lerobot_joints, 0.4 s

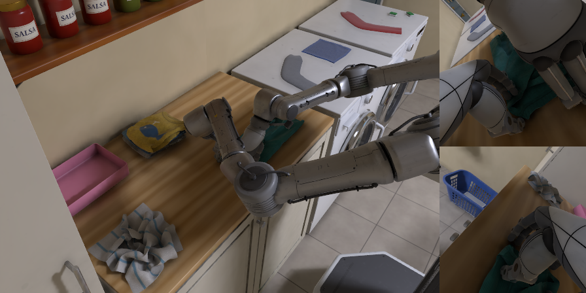R joints 61 6 -64 81 66 -60 -15, 560 228 18, 0 0 -100, -3 100 0, 48, tips 13 19 134, 25 82 136, 7 83 135, -11 83 132. L joints 50 48 -47 83 98 -69 -57, 668 230 19, 0 -1 -100, -3 100 -1, 44, tips 14 -20 134, 25 -80 135, 6 -80 135, -11 -82 132. Torso joints 769. Base. Camera 54 969 915, 49 -56 -67, -76 -65 0
{"right_j1.pos": 61.0, "right_j2.pos": 5.9, "right_j3.pos": -63.9, "right_j4.pos": 80.6, "right_j5.pos": 66.4, "right_j6.pos": -59.9, "right_j7.pos": -15.1, "right_grip.pos": 46, "right_thumb_x.pos": 13.3, "right_thumb_y.pos": 18.6, "right_thumb_z.pos": 134.1, "right_index_x.pos": 24.8, "right_index_y.pos": 82.5, "right_index_z.pos": 135.6, "right_middle_x.pos": 6.8, "right_middle_y.pos": 82.7, "right_middle_z.pos": 135.5, "right_ring_x.pos": -11.0, "right_ring_y.pos": 82.9, "right_ring_z.pos": 131.8, "left_j1.pos": 49.6, "left_j2.pos": 48.0, "left_j3.pos": -47.0, "left_j4.pos": 82.7, "left_j5.pos": 97.7, "left_j6.pos": -69.4, "left_j7.pos": -57.4, "left_grip.pos": 42, "left_thumb_x.pos": 13.6, "left_thumb_y.pos": -20.3, "left_thumb_z.pos": 133.8, "left_index_x.pos": 24.9, "left_index_y.pos": -80.3, "left_index_z.pos": 135.2, "left_middle_x.pos": 6.4, "left_middle_y.pos": -80.3, "left_middle_z.pos": 135.1, "left_ring_x.pos": -11.3, "left_ring_y.pos": -81.5, "left_ring_z.pos": 131.7, "t1.pos": 768.6, "forward.pos": 0.0, "left.pos": 0.0, "turn_left.pos": 0.0}

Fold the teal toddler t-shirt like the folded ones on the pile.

{"right_j1.pos": 60.9, "right_j2.pos": 5.9, "right_j3.pos": -63.9, "right_j4.pos": 80.2, "right_j5.pos": 66.5, "right_j6.pos": -59.6, "right_j7.pos": -15.4, "right_grip.pos": 38, "right_thumb_x.pos": 13.3, "right_thumb_y.pos": 26.5, "right_thumb_z.pos": 132.7, "right_index_x.pos": 24.8, "right_index_y.pos": 77.0, "right_index_z.pos": 134.6, "right_middle_x.pos": 6.7, "right_middle_y.pos": 79.3, "right_middle_z.pos": 134.5, "right_ring_x.pos": -11.0, "right_ring_y.pos": 76.4, "right_ring_z.pos": 131.6, "left_j1.pos": 49.5, "left_j2.pos": 47.9, "left_j3.pos": -47.1, "left_j4.pos": 82.3, "left_j5.pos": 97.7, "left_j6.pos": -69.5, "left_j7.pos": -57.6, "left_grip.pos": 32, "left_thumb_x.pos": 14.7, "left_thumb_y.pos": -30.4, "left_thumb_z.pos": 132.8, "left_index_x.pos": 24.9, "left_index_y.pos": -75.3, "left_index_z.pos": 135.2, "left_middle_x.pos": 6.4, "left_middle_y.pos": -77.4, "left_middle_z.pos": 134.8, "left_ring_x.pos": -11.3, "left_ring_y.pos": -75.2, "left_ring_z.pos": 131.7, "t1.pos": 768.0, "forward.pos": 0.1, "left.pos": 0.0, "turn_left.pos": 0.0}
